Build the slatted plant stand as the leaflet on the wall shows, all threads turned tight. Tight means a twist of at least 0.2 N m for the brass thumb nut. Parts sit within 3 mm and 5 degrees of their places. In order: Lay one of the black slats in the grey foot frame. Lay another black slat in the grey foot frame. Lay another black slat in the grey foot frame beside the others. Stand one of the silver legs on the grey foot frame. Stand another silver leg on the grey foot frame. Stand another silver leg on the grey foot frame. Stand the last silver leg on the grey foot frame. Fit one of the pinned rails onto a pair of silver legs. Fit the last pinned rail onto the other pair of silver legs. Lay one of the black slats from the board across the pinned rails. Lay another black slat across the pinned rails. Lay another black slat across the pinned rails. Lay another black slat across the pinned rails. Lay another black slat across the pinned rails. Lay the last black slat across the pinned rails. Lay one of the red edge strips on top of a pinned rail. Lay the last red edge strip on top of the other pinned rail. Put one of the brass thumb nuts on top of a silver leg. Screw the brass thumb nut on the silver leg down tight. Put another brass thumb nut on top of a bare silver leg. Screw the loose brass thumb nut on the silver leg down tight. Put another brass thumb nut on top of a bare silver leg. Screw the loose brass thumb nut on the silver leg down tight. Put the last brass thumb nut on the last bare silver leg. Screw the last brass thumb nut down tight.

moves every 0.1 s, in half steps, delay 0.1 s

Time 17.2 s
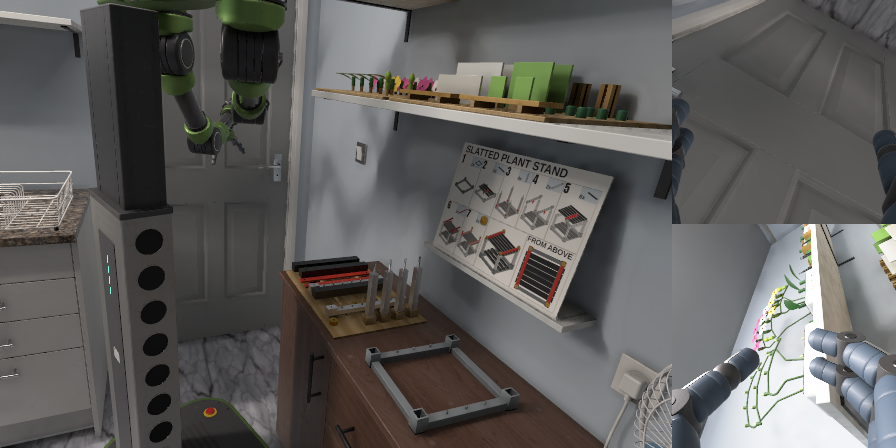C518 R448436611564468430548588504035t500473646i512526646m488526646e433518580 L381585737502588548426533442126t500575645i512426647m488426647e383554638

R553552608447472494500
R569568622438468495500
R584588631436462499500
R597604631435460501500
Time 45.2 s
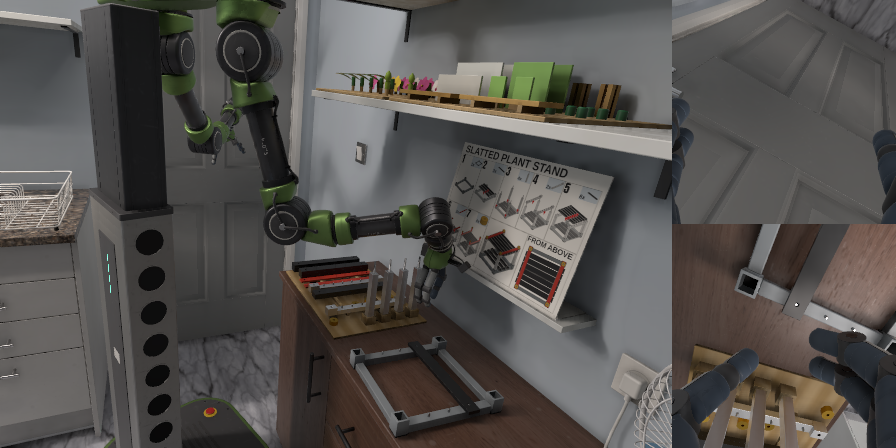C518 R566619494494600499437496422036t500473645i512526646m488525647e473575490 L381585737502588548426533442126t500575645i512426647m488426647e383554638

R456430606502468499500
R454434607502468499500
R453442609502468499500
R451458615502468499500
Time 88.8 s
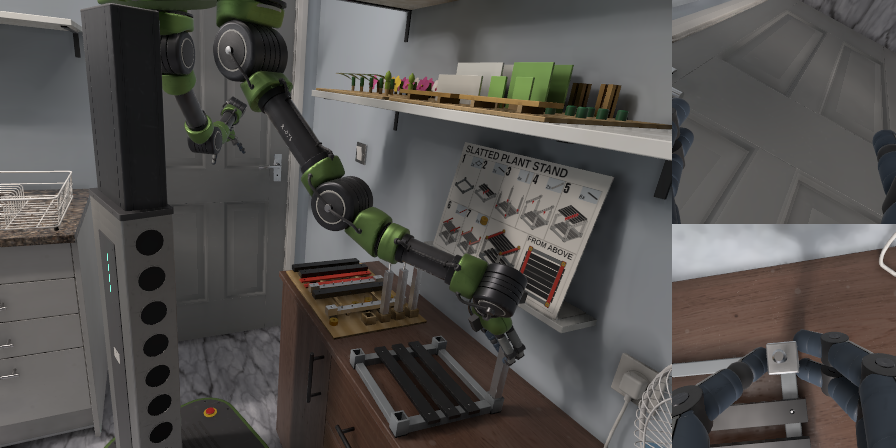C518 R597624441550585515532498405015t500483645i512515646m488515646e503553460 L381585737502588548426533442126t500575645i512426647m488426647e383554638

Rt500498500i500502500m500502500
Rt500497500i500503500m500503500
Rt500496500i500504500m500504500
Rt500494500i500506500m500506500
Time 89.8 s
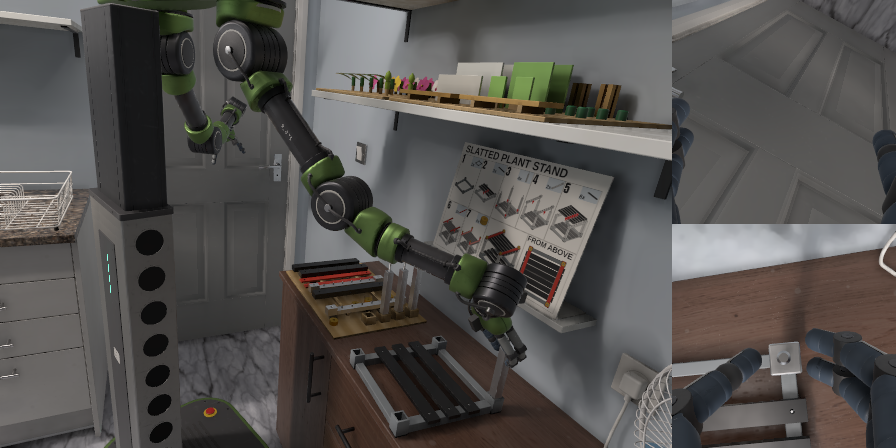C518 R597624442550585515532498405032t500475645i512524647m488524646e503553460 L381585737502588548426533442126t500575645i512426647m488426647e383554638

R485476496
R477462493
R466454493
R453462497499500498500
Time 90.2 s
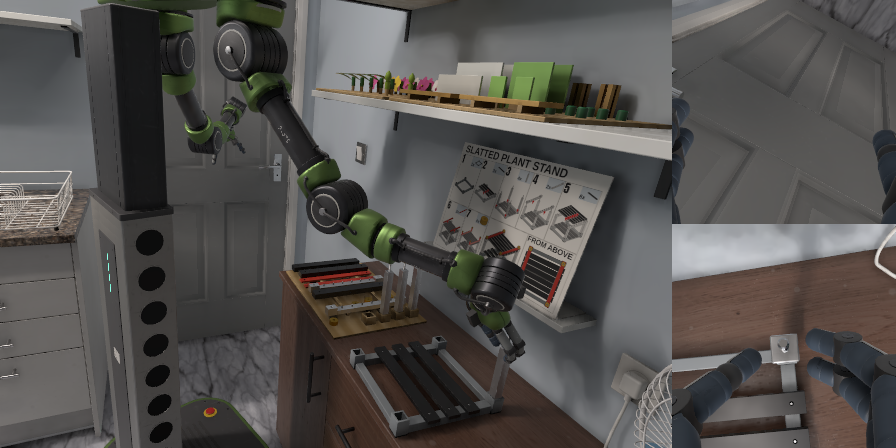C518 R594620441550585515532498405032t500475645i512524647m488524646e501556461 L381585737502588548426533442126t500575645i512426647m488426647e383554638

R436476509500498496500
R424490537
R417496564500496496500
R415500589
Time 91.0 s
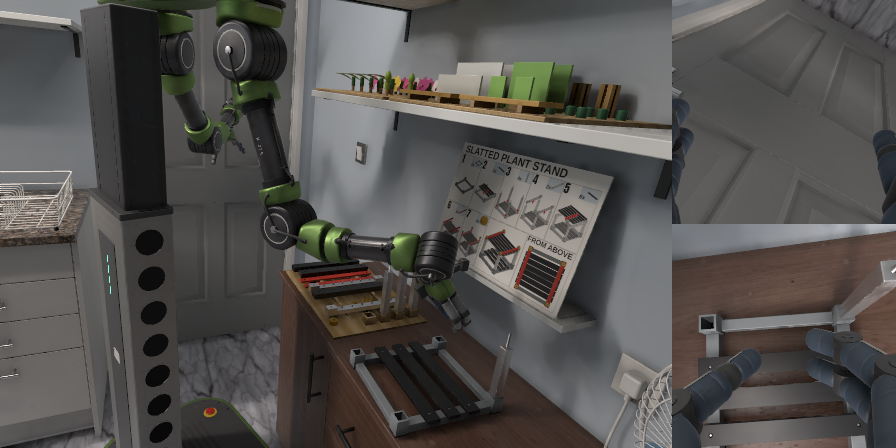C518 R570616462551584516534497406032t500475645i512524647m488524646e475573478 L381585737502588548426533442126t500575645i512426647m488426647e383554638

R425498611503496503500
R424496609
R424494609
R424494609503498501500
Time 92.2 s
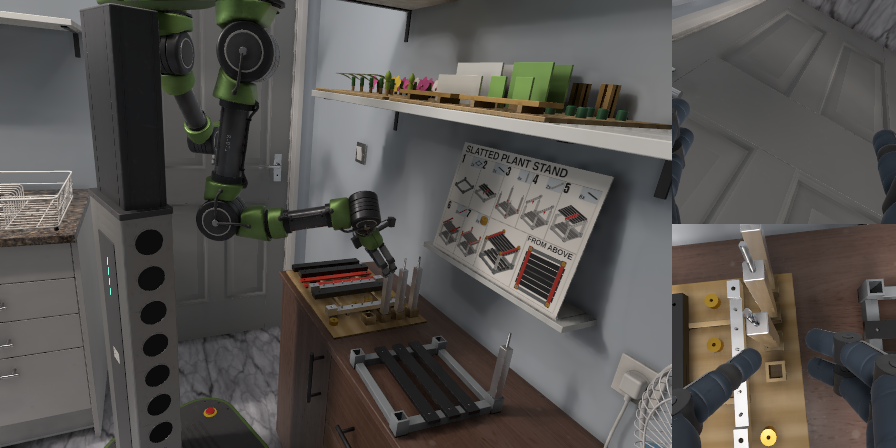C518 R539614522549585520539499408032t500475645i512524647m488524646e433577493 L381585737502588548426533442126t500575645i512426647m488426647e383554638

R508510523
R508510507
hold
hold
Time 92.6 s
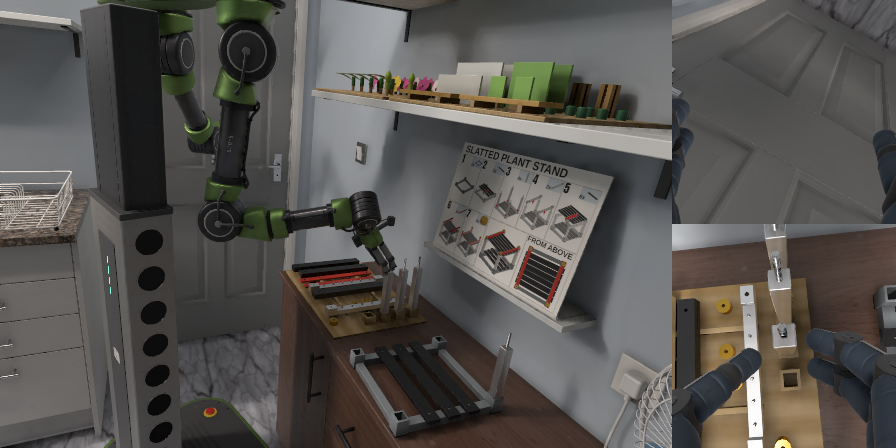C518 R540615525549585520539500408032t500475645i512524647m488524646e434577492 L381585737502588548426533442126t500575645i512426647m488426647e383554638

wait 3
R500500496
R502500495
hold
R500500496
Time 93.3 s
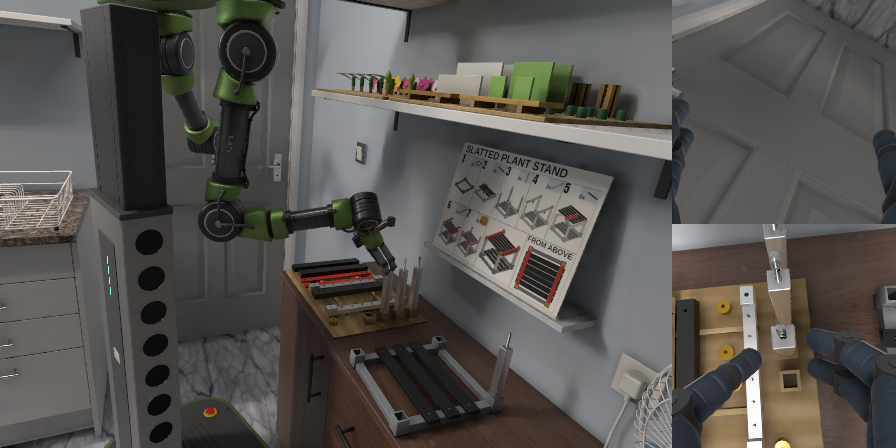C518 R540615525549585520539500408032t500475645i512524647m488524646e434577493 L381585737502588548426533442126t500575645i512426647m488426647e383554638

hold
hold
R507514501
R515530504
R521540508
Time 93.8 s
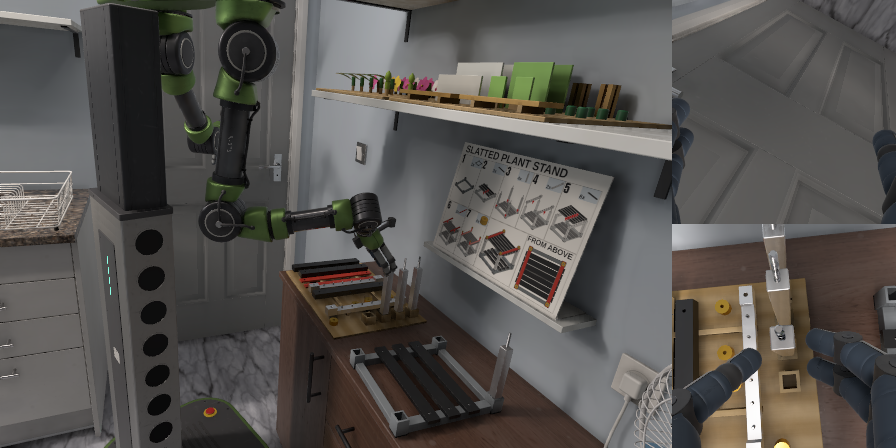C518 R541617525549585520539500408032t500475645i512524647m488524646e434577493 L381585737502588548426533442126t500575645i512426647m488426647e383554638

R520538506
R515526504
hold
hold
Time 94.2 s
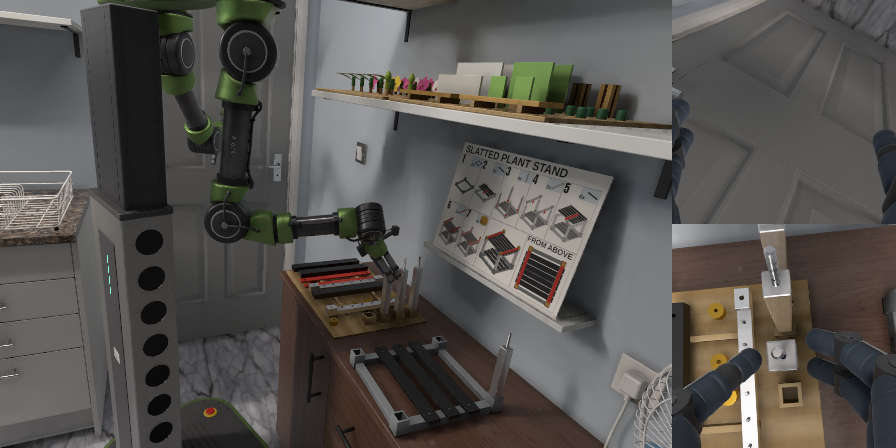C518 R544623526549585520539500408032t500475645i512524647m488524646e438578493 L381585737502588548426533442126t500575645i512426647m488426647e383554638

hold
Rt500504500i500496500m500496500
Rt500510500i500495500m500490500
Ri500495500m500494500
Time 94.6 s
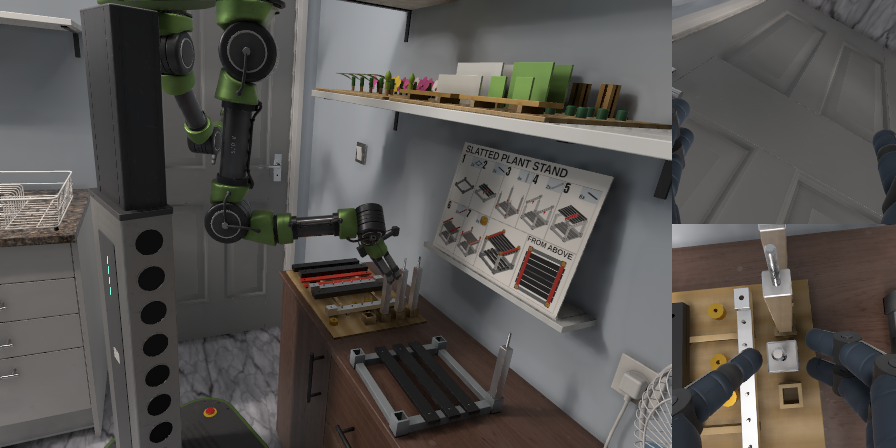C518 R544623526549585520539500408029t500477645i512522647m488522646e438578493 L381585737502588548426533442126t500575645i512426647m488426647e383554638

Rt500504500i500495500m500495500
Ri500495500m500499500
Rt500502499i500498499m500498499
Rt500509497i500496498m500494498
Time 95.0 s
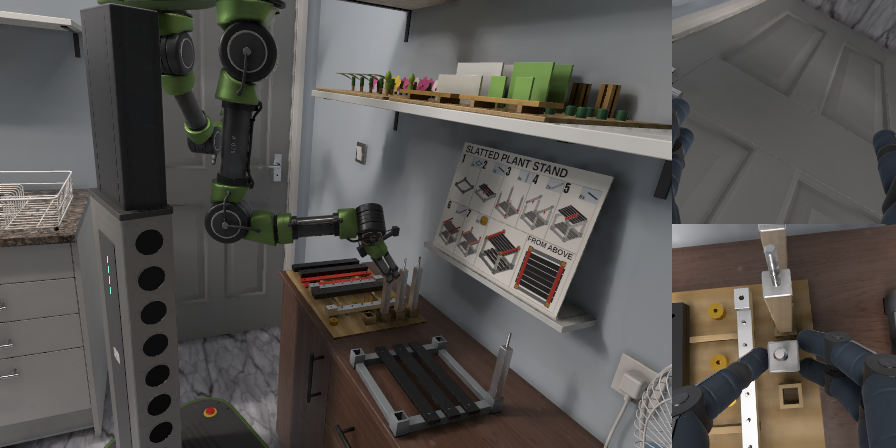C518 R544623526549585520539500408018t500482646i512517647m488517647e438578493 L381585737502588548426533442126t500575645i512426647m488426647e383554638

Rt500515495i500492497m500490497
Rt500515494i500490496m500489496
Ri500489496m500488496
hold
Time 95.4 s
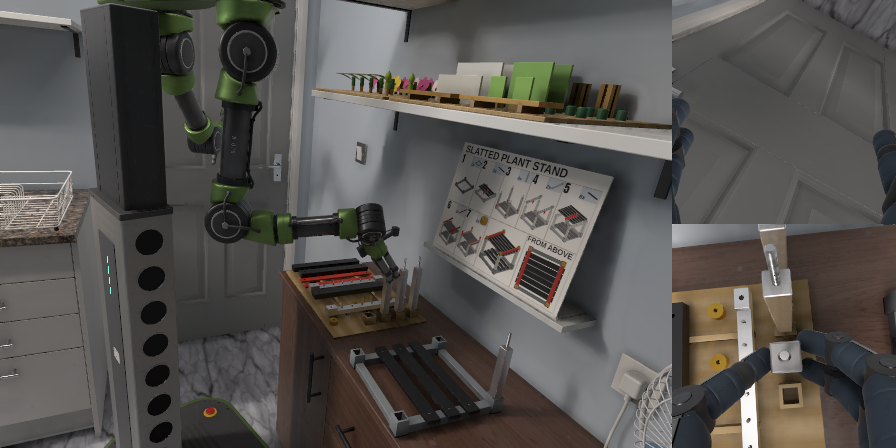C518 R544623526549585520539500408015t500485645i512517646m488517646e438578493 L381585737502588548426533442126t500575645i512426647m488426647e383554638

hold
R501482497
R501464497
R502452495
R507452490
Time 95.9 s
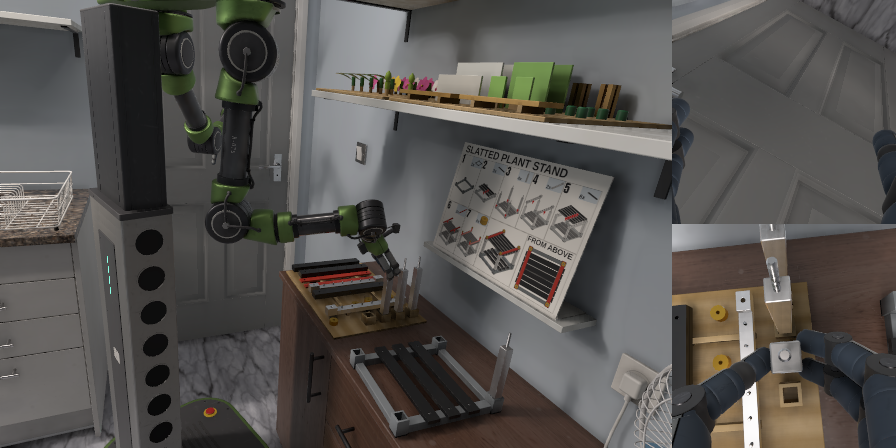C518 R544618526549585520539500408015t500485645i512517646m488517646e438578493 L381585737502588548426533442126t500575645i512426647m488426647e383554638

R529460467
R556468444
R576474421500502500500
R585480413500504500500
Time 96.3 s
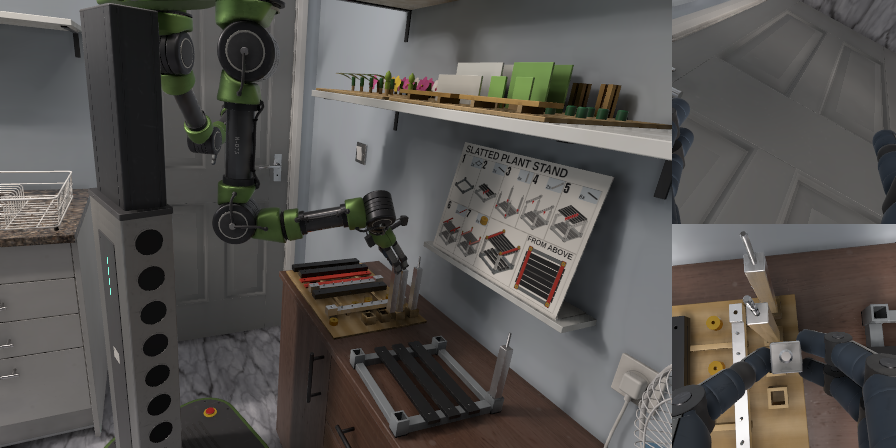C518 R550613521549585520539500408015t500485645i512517646m488517646e443578493 L381585737502588548426533442126t500575645i512426647m488426647e383554638

R588484409498506501500
R588488409497508499500
R588492409497508499500
R584498413
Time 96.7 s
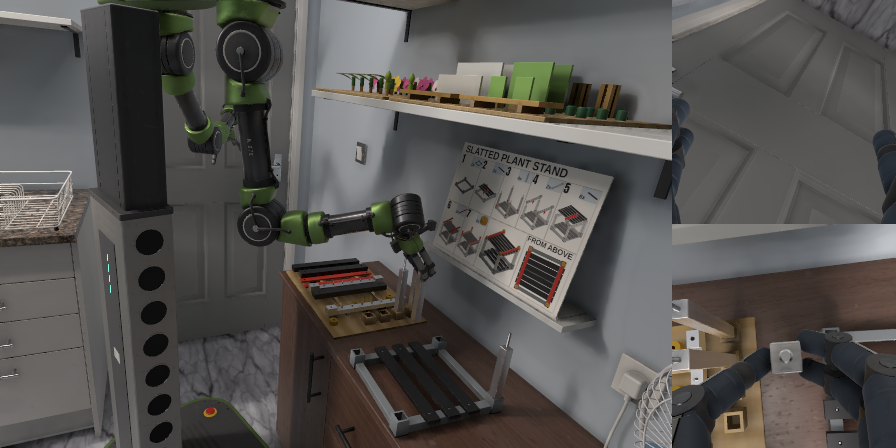C518 R565610506549585518536499407015t500485645i512517646m488517646e458578492 L381585737502588548426533442126t500575645i512426647m488426647e383554638

R571502428
R554506445
R531510466
R512512483497502499500
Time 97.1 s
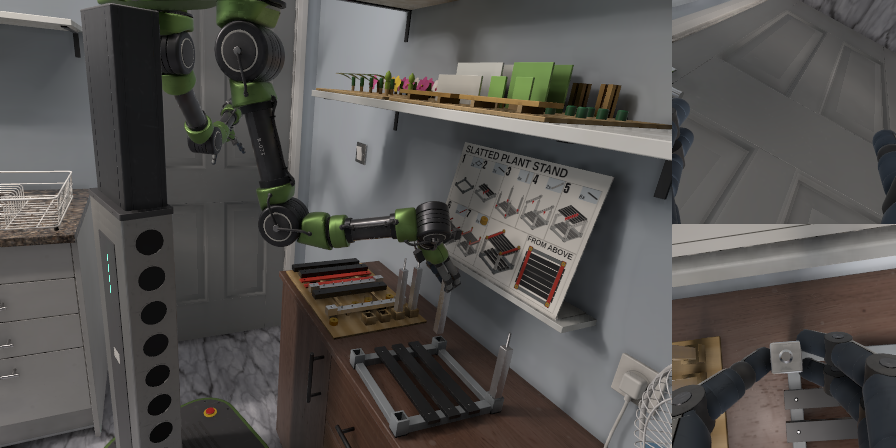C518 R577611494550585517534499406015t500485645i512517646m488517646e471575488 L381585737502588548426533442126t500575645i512426647m488426647e383554638

hold
hold
hold
hold
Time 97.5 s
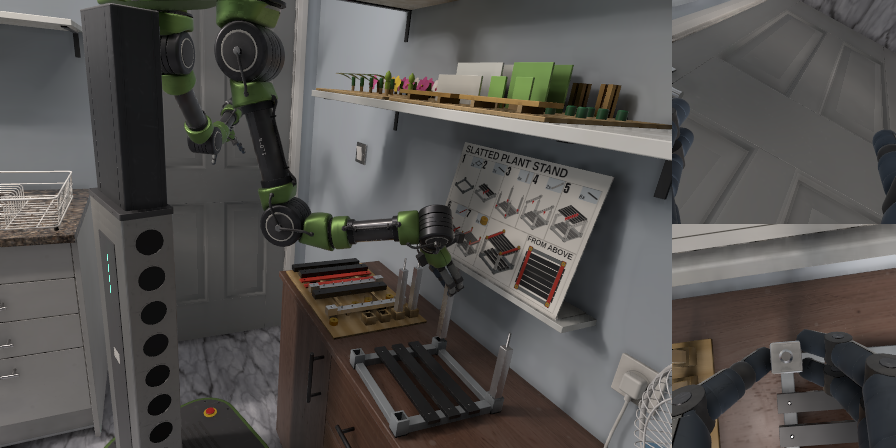C518 R578612493550585516534498406015t500485645i512517646m488517646e473575487 L381585737502588548426533442126t500575645i512426647m488426647e383554638

hold
R500508500498500501500
R501518502497500503500
R501522502m500487495
R501520502
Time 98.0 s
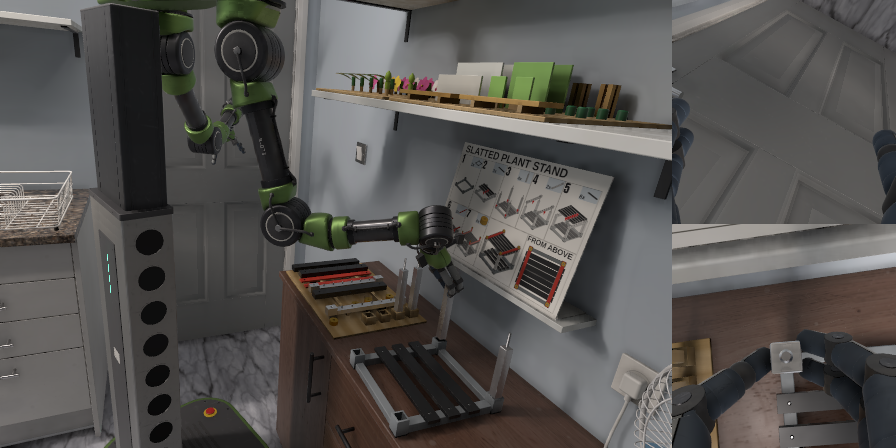C518 R578614493549586515534497406015t500485645i512517646m488517646e473575488 L381585737502588548426533442126t500575645i512426647m488426647e383554638

R497514499
hold
hold
R499498498
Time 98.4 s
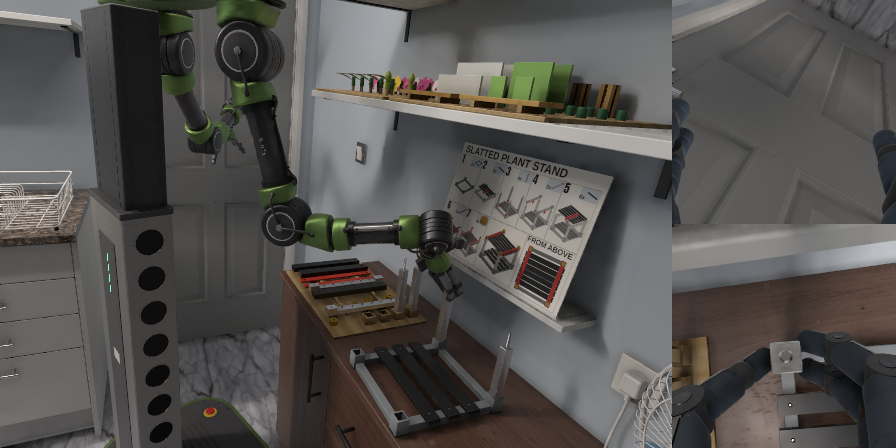C518 R578617493549586515534497406015t500485645i512517646m488517646e473575488 L381585737502588548426533442126t500575645i512426647m488426647e383554638

hold
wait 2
R499514498
R499528498
R499540498
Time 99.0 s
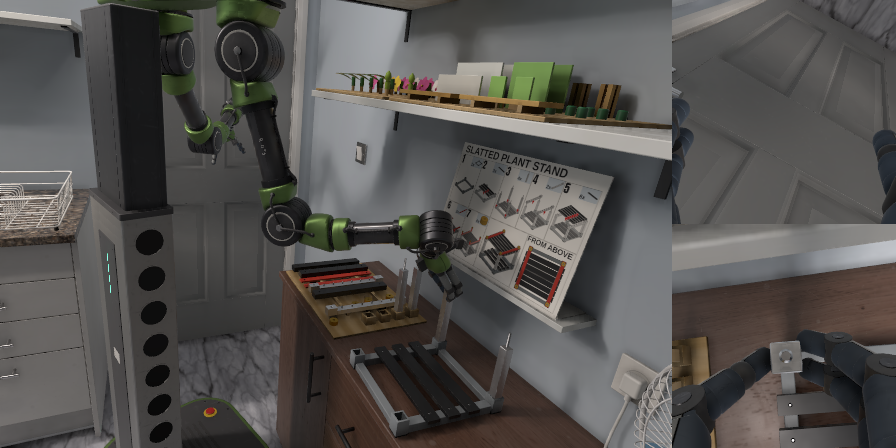C518 R578617493549586515534497406015t500485645i512517646m488517646e473575488 L381585737502588548426533442126t500575645i512426647m488426647e383554638

R499538498
R497526499
R497512499t500509496i500492497m500490496
Rt500503499i500497499m500497499
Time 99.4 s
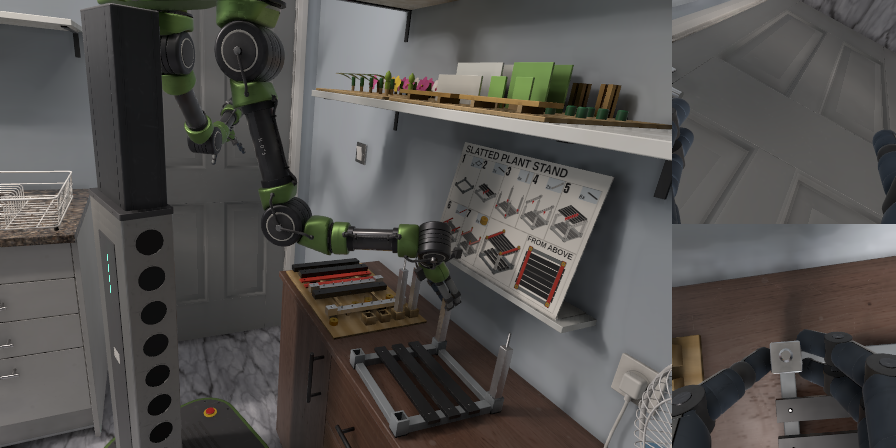C518 R578624493549586515534497406015t500485645i512517646m488517646e473575488 L381585737502588548426533442126t500575645i512426647m488426647e383554638

Rt500499500i500501500m500501500
Rt500498500i500502500m500502500
Rt500497500i500503500m500503500
Rt500496500i500504500m500504500
Rt500493500i500506500m500505500
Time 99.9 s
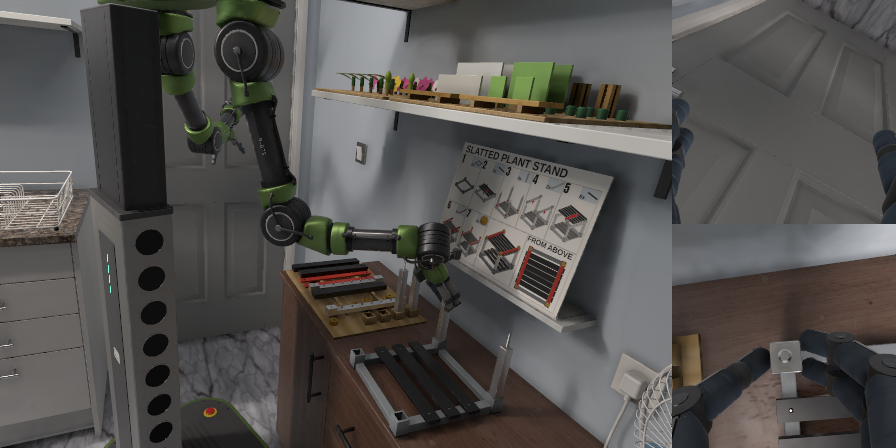C518 R578624494549586515534497406020t500483645i512520646m488519646e473575488 L381585737502588548426533442126t500575645i512426647m488426647e383554638

R498500496i500503500
hold
hold
hold
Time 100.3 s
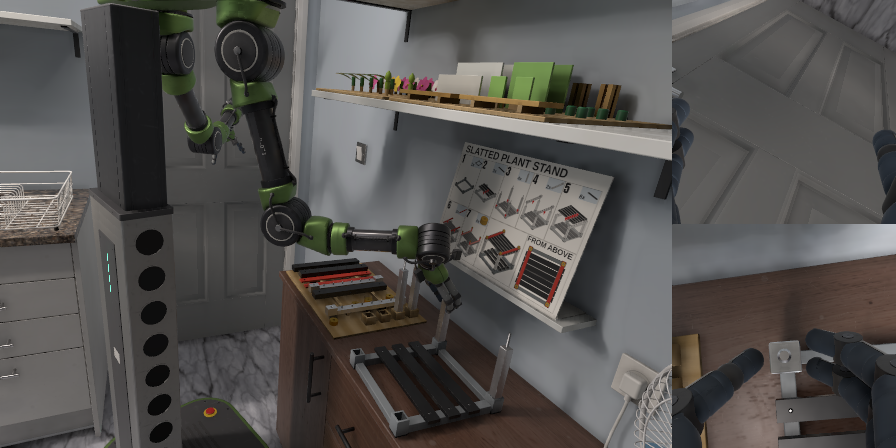C518 R578624493549586515534497406031t500476645i512524646m488524646e473575488 L381585737502588548426533442126t500575645i512426647m488426647e383554638

Rt500499501
hold
hold
hold
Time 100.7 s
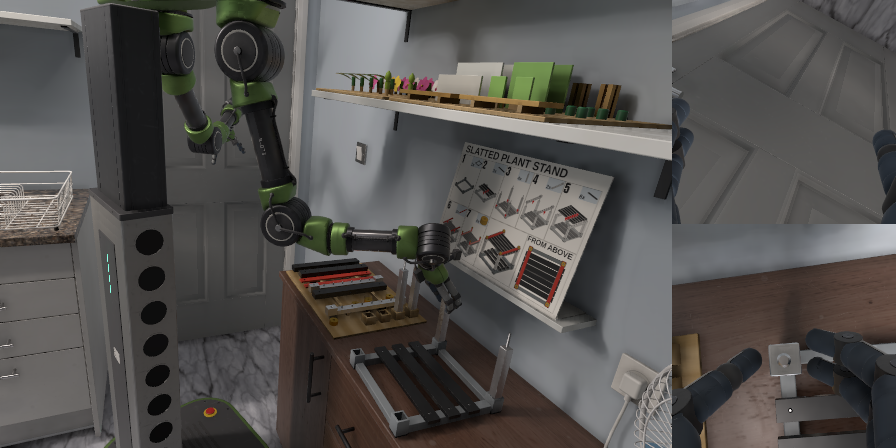C518 R578624493549586515534497406032t500475646i512524646m488524646e473575488 L381585737502588548426533442126t500575645i512426647m488426647e383554638

R489482496
R480464494
R468448488
R462444489
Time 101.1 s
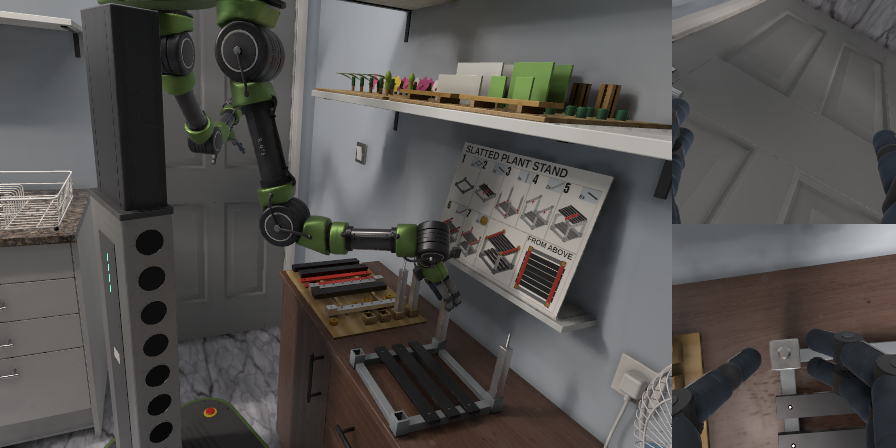C518 R577622493549586515534497406032t500475646i512524646m488524646e471575488 L381585737502588548426533442126t500575645i512426647m488426647e383554638

R453452497501498497500
R443466515
R432478544504496498500
R421484573504496500500
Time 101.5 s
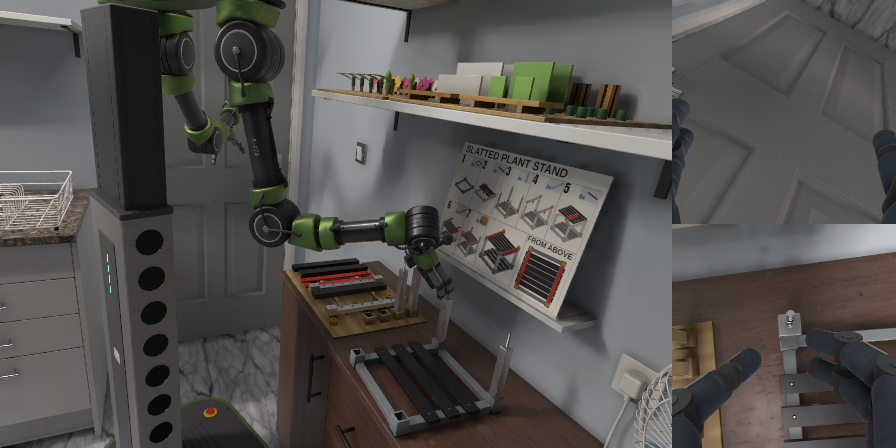C518 R569614493550585515534497406032t500475646i512524646m488524646e465577489 L381585737502588548426533442126t500575645i512426647m488426647e383554638

R419492596
R424498607503496501500
R438506614503494501500
R454510616504494500500
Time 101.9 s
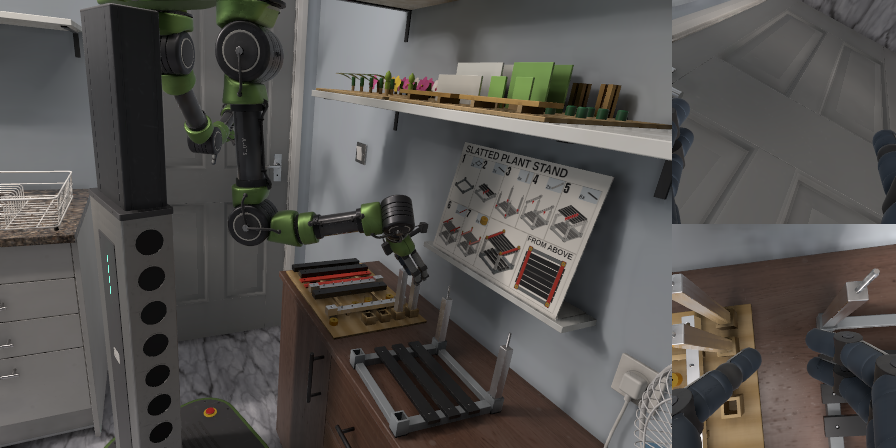C518 R556612508549585517536498407032t500475646i512524646m488524646e451578493 L381585737502588548426533442126t500575645i512426647m488426647e383554638

R474512602
R491512581504496500500
R504514551
R509514524
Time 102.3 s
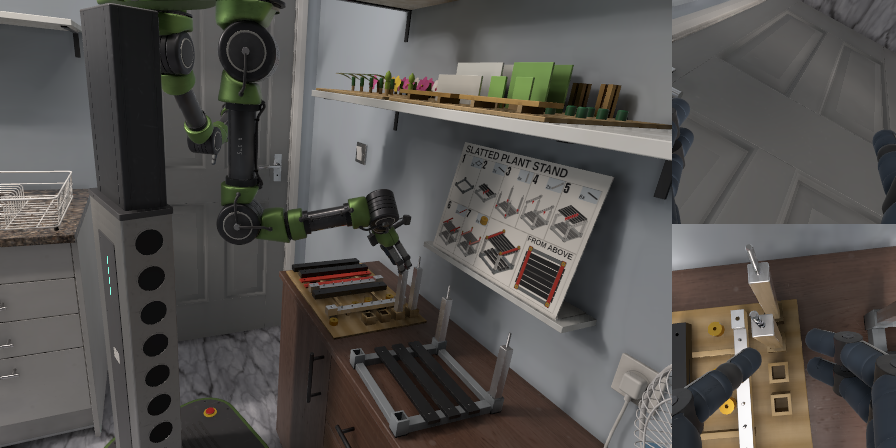C518 R551614527549585520538500408032t500475646i512524646m488524646e445578493 L381585737502588548426533442126t500575645i512426647m488426647e383554638

hold
R504504498
hold
hold
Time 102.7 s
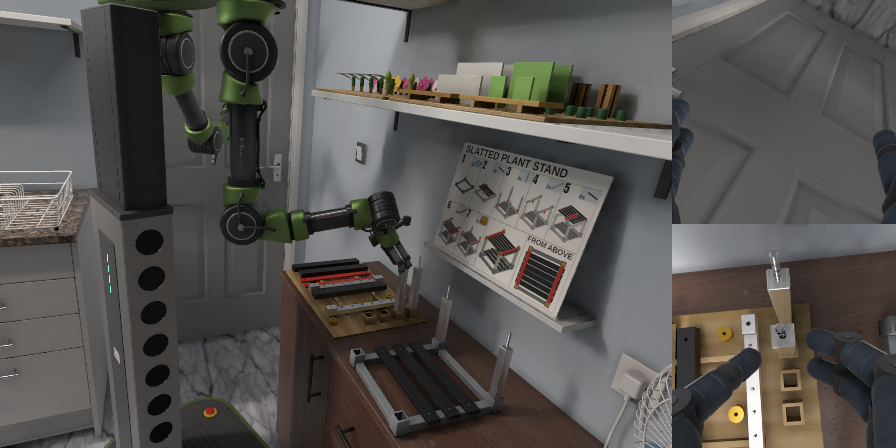C518 R552615530548585521539500408032t500475646i512524646m488524646e446578493 L381585737502588548426533442126t500575645i512426647m488426647e383554638

R499500498
hold
R504508500
R512522503
R519534507
